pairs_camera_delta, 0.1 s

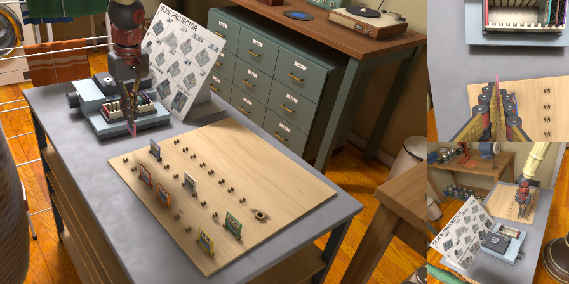R -225 -76 1005, -10 80 60, 81 -29 52, 2. Base. Camera 671, 10 -81 -58

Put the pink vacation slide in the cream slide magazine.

position x=-4 y=-46 z=+42 rotation rx=+1.5 ry=+0.8 rz=+1.7 grip=-2 | base forward=+0 left=+0 turn_left=+0.0
